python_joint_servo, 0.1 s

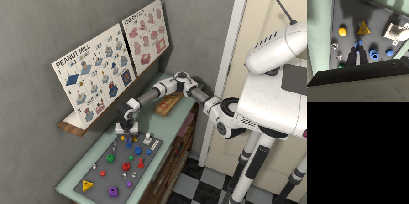R joints 36 94 -92 106 -89 89 -50, 713 129 55, 2 -5 -100, -87 -49 0, 11. Torso joints 613. Base. Camera 233 817 1015, 34 -69 -64, -90 -44 1
arm.servo_j([0.636, 1.636, -1.609, 1.856, -1.557, 1.555, -0.865])
arm.gripper.move(0.011)
torso.move(0.613)
base.move(0.000, 0.000, 0.000)

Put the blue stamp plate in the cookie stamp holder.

arm.servo_j([0.637, 1.654, -1.588, 1.856, -1.535, 1.570, -0.866])
arm.gripper.move(0.000)
